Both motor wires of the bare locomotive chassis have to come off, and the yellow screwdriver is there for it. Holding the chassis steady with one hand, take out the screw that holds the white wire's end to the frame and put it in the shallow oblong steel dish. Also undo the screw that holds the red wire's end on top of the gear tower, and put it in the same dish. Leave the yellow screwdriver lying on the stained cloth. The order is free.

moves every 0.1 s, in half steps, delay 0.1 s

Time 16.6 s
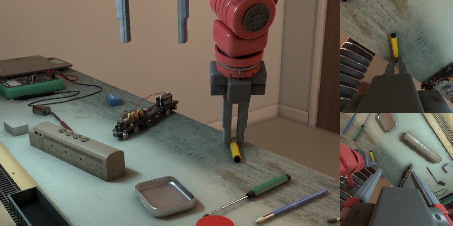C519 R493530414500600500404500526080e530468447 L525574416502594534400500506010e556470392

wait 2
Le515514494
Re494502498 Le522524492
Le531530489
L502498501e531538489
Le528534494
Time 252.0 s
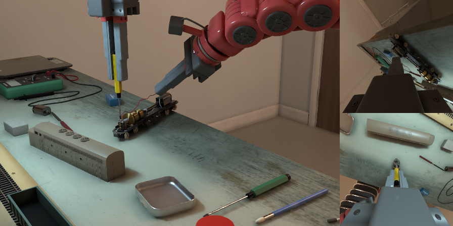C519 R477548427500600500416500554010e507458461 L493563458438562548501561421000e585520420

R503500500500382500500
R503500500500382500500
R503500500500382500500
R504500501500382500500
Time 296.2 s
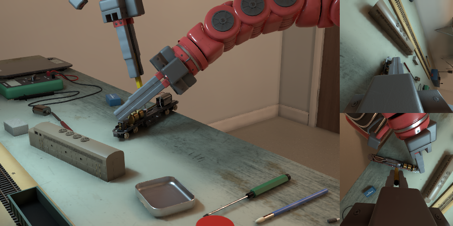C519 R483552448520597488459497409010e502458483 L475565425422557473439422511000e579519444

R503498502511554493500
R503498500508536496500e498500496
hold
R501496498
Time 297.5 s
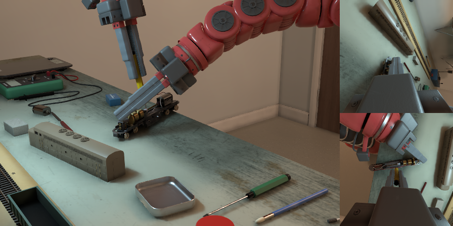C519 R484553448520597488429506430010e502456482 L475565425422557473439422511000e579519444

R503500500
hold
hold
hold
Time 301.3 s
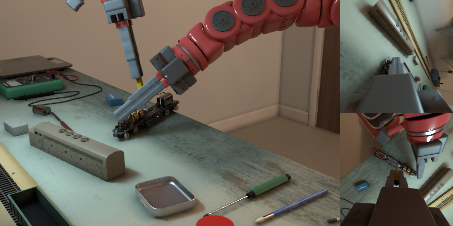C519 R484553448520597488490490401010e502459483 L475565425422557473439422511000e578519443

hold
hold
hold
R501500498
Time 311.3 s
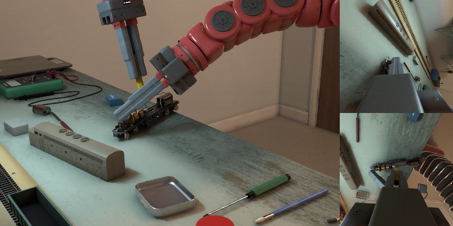C519 R484552448520597487571494570010e500450476 L475565425422557473439422511000e579519444

hold
R503498500
hold
R504500498
R504500498
R504500498
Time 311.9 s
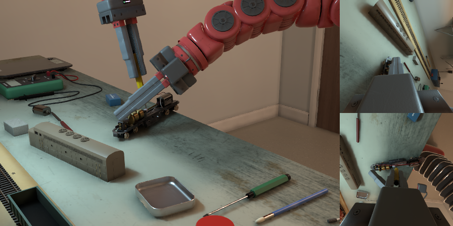C519 R484552448520597487571494570010e500450476 L475565425422557473439422511000e579519444

hold
R503500500
hold
R503500500
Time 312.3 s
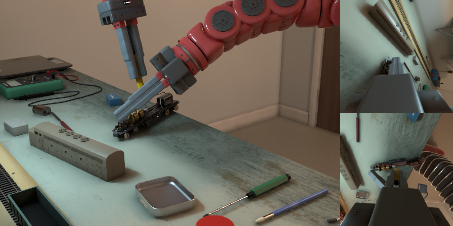C519 R484553448520597487571494570010e500450476 L475565425422557473439422511000e579519444

hold
hold
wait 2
R503498500
R503496500
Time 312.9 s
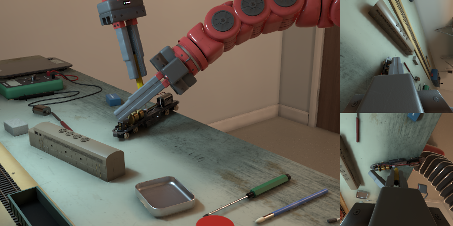C519 R484553448520597487571494570010e500450476 L475565425422557473439422511000e579519444

hold
hold
hold
hold
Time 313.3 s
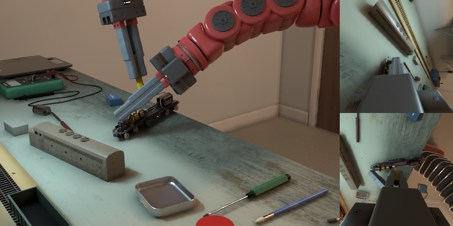C519 R484553448520597487571494570010e500450476 L475565425422557473439422511000e579519444

hold
R504498498
hold
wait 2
R504500501
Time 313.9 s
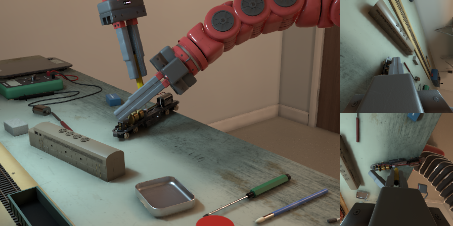C519 R484553448520597488571494570010e500450476 L475565425422557473439422511000e579519444

hold
hold
hold
hold
hold
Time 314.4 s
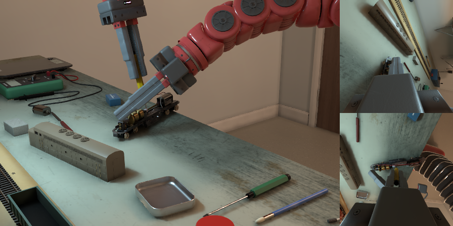C519 R484553448520597487571495570010e500450476 L475565425422557473439422511000e579519444

R504500498498482503500
R504500498493462505500
R504500501489448507500
R504500501487442507500
R503500500487440507500
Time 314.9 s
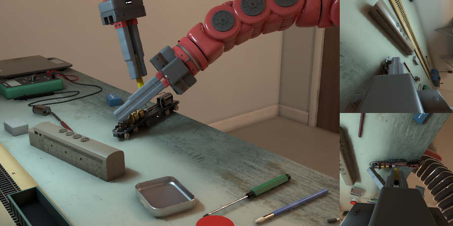C519 R484553448520597488560498580010e501451477 L475565425422557473439422511000e579519444

R504500498489442507500
R504500498492458507500
R504500498495476503500
hold
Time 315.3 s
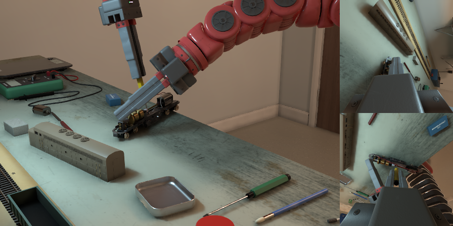C519 R485553448520597488532505595010e502454480 L475565425422557473439422511000e579519444

hold
hold
hold
R501498498e498506503
Re498506503
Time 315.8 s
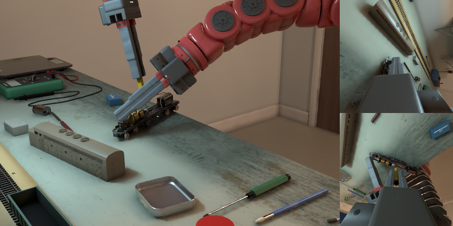C519 R485553448520597488528506596010e502454480 L475565425422557473439422511000e578519444

R500496500
R502494501
R502494501
hold
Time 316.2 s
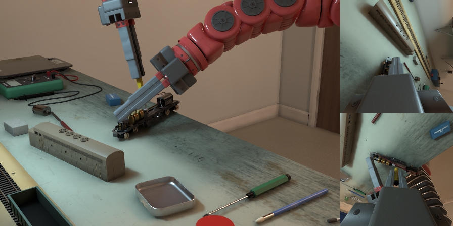C519 R484553448520597487528507596010e502455481 L475565425422557473439422511000e579519444

hold
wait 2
R502498501500500497500
hold
hold
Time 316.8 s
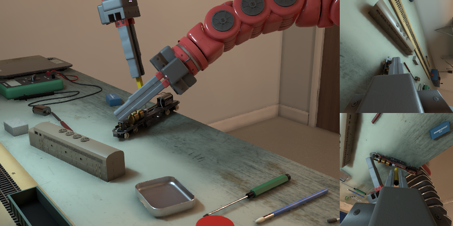C519 R484552448520597487528507596010e502455481 L475565425422557473439422511000e579519443

hold
hold
R501496498
R500494500499494502500
R502496501491466505500
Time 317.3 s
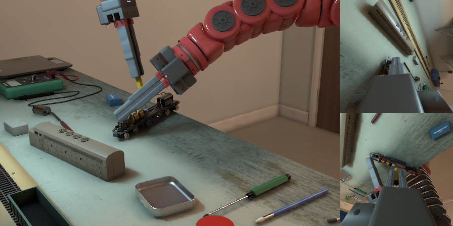C519 R484552448521597487528507596010e501455481 L475565425422557473439422511000e579519443

R502496501484432510500
R502498501477404513500e500514510
R498496499476392514500
R498496499476390514500e496504499
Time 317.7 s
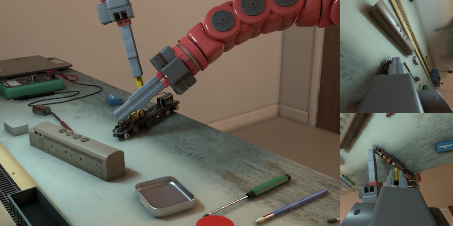C519 R484552449521597487491516598010e502457483 L475565425422557473439422511000e579519443

R503496500476388517500e500502497
R503498502475388516500e499500502
R503498502475388516500e499500502
R502498501475388516500e497502500
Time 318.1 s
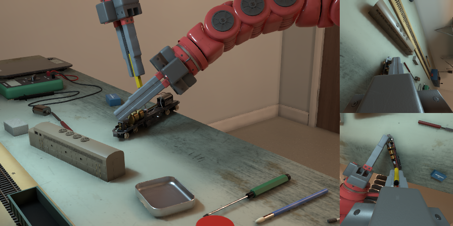C519 R484552449521597487434524571010e502457483 L475565425422557473439422511000e579519444

R503498500476388517500e498500493
R503498500476388517500e500502497
R503496500476388517500e498504496
R500496500475388516500e496500499
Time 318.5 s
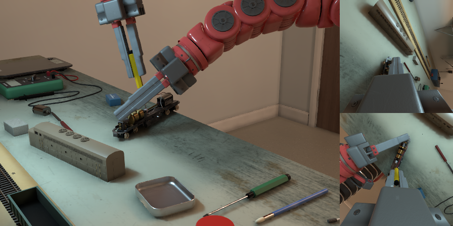C519 R484552449521597487404523514010e502457483 L475565425422557473439422511000e579519444

R501498498476388514500
R501498498476388514500e497500498
R504498498478392516500
R504498501483422512500
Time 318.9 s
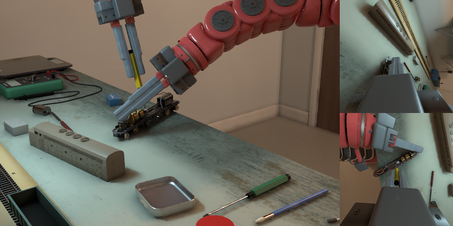C519 R483552449521597487413512452010e501458484 L475565425422557473439422511000e578519443

hold
R502498501496484502500
hold
R501496498
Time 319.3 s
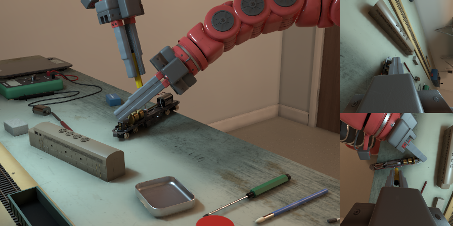C519 R483552449521597487428506431010e502458484 L475565425422557473439422511000e579519443

hold
hold
hold
R503496500
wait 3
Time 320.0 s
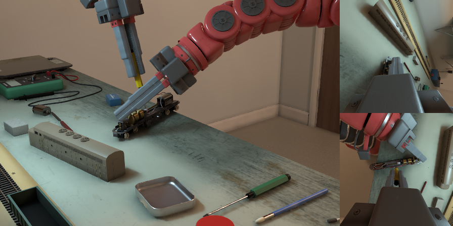C519 R483552449521597487428506430010e502458484 L475565425422557473439422511000e579519444

R504498498
Re495496491
R507500498e496490489
R506502499e492486484
Re492488484
hold
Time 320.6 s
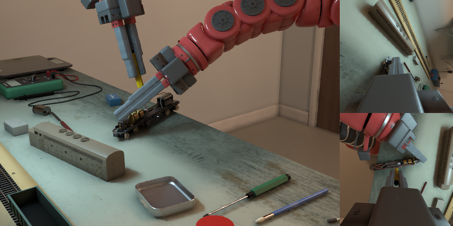C519 R484552449521597487428506430010e502457483 L475565425422557473439422511000e579519443

hold
R504498498
hold
hold
hold
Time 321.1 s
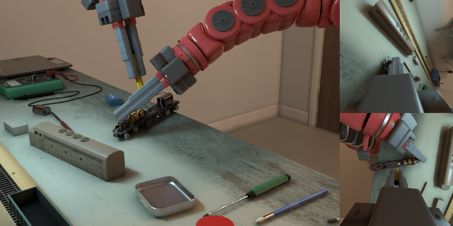C519 R484553448521597487428506430010e501456482 L475565425422557473439422511000e579519444

R503500500
hold
hold
hold
hold
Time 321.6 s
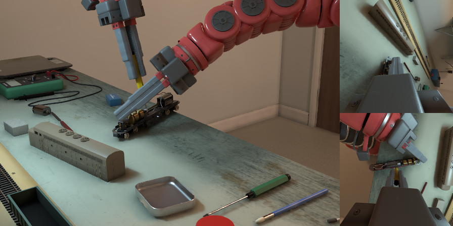C519 R484553448521597487428506430010e501456482 L475565425422557473439422511000e579519444

R503496500
R503494500
hold
hold
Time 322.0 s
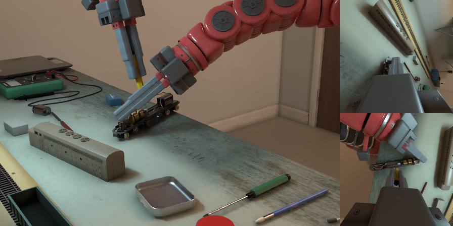C519 R484553448521597487428506430010e501456482 L475565425422557473439422511000e579519444

hold
R504498498
hold
hold
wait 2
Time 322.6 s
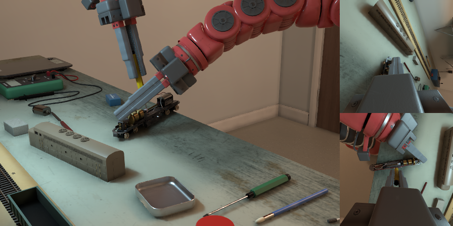C519 R484553448521597487428506430010e501455482 L475565425422557473439422511000e579519444

R503498500
R503500500
hold
R503500500
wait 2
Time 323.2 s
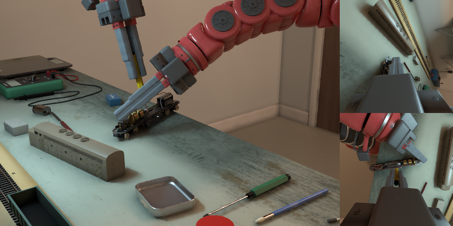C519 R484553448521597487428506430010e501456482 L475565425422557473439422511000e579519444

hold
R503496500
hold
R503494500
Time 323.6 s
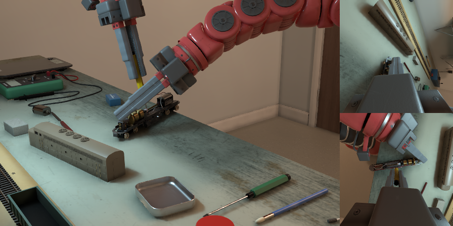C519 R484553448521597487428506430010e501456482 L475565425422557473439422511000e579519444

hold
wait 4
R504498498
R504500498
hold
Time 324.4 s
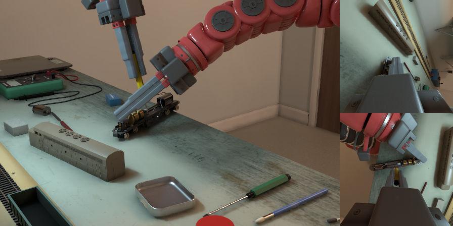C519 R484552448521597487428506430010e501455482 L475565425422557473439422511000e579519444

R503500500
hold
R503500500
hold
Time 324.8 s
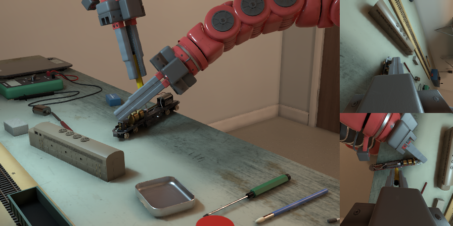C519 R484553448521597487428506430010e501456482 L475565425422557473439422511000e579519444

hold
hold
R503496500
hold
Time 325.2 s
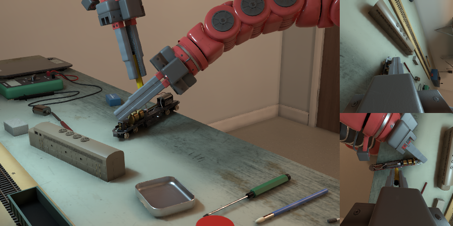C519 R484553448521597487428506430010e501456482 L475565425422557473439422511000e579519444

R503494500
hold
hold
hold
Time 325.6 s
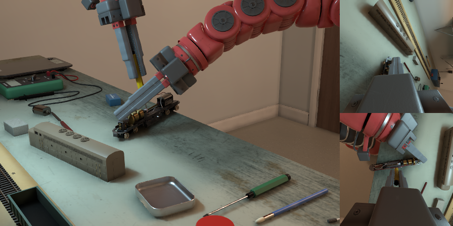C519 R484553448521597487428506430010e501456482 L475565425422557473439422511000e579519444

R503498500
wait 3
R504500498
hold
hold
R503500500
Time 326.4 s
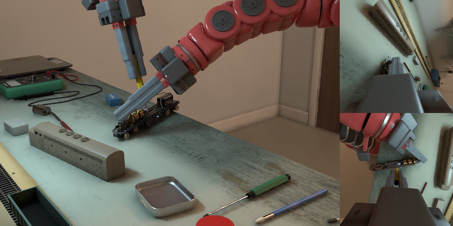C519 R484553448521597487428506430010e501456482 L475565425422557473439422511000e579519444

hold
hold
hold
R503498500
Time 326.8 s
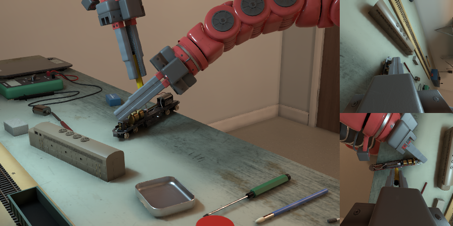C519 R484553448521597487428506430010e501456482 L475565425422557473439422511000e579519444

R503494500
R502494501
R502492501
hold
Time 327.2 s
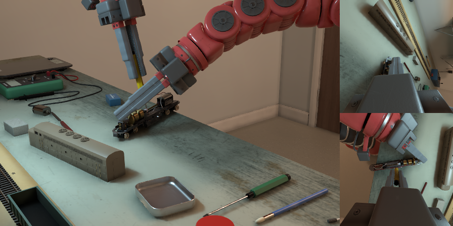C519 R484553448521597487428506430010e501456482 L475565425422557473439422511000e579519444

hold
hold
R504500498
hold
hold
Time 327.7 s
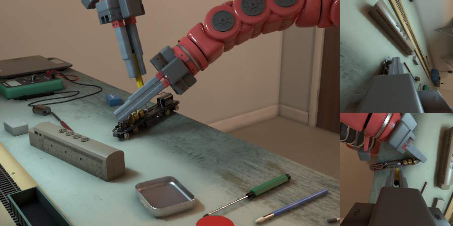C519 R484552448521597487428506430010e501455482 L475565425422557473439422511000e579519444

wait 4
R504500498
hold
hold
R503500500
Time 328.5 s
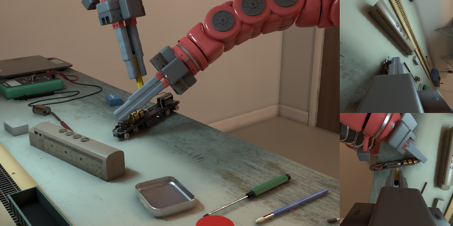C519 R484553448521597487428506430010e501456482 L475565425422557473439422511000e579519444

hold
hold
hold
R503496500
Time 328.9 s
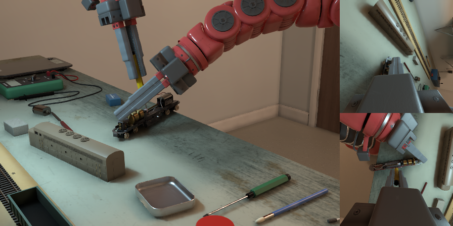C519 R484553448521597487428506430010e501456482 L475565425422557473439422511000e579519444

hold
R502494501
R502492501
hold
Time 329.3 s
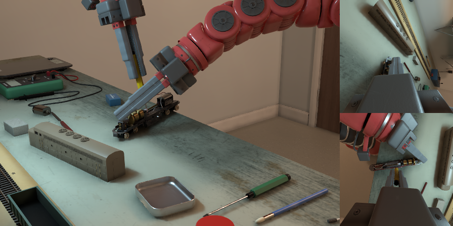C519 R484553448521597487428506430010e501456482 L475565425422557473439422511000e579519444

hold
hold
R504500498
hold
hold
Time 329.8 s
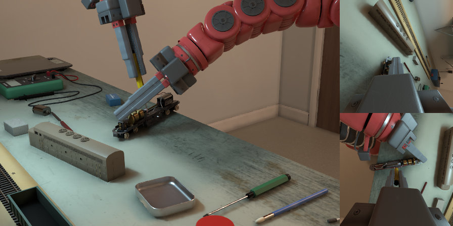C519 R484552448521597487428506430010e501455482 L475565425422557473439422511000e579519444

hold
hold
hold
R504498498
R504500498
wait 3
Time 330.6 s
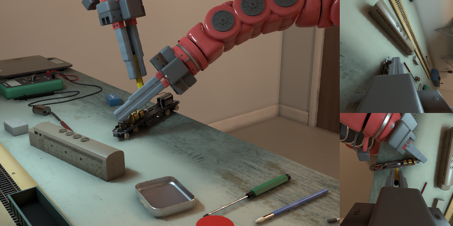C519 R484553448521597487428506430010e501456482 L475565425422557473439422511000e579519444

R503500500
hold
hold
R503496500
